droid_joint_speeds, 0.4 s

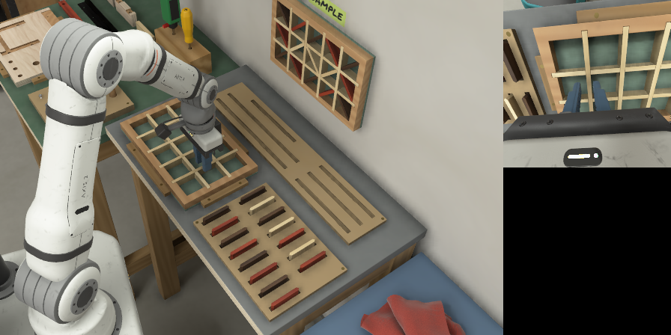R joints -41 22 118 0 40 26, 400 294 36, 0 0 -100, -27 96 0, 20. Torso joints 480. Camera 195 -602 1049, 23 62 -75, 94 -34 0

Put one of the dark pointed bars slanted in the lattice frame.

[0.35, -0.04, -0.02, 0.00, 0.06, -0.35, 0.82, 0.000]
